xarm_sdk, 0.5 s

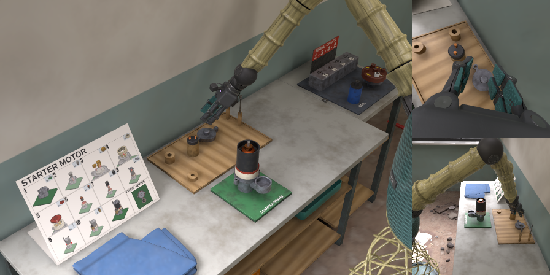R 775 -496 142, 60 3 -80, 5 -100 0, 45. Camera 689 1177 1358, 4 -78 -62, -100 -5 0
arm.set_servo_cartesian([774.6, -495.9, 142.4, -179.9, -37.0, 2.8])
arm.set_gripper_position(338)

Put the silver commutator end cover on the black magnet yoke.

arm.set_servo_cartesian([787.6, -519.8, 97.6, -180.0, -37.5, 2.3])
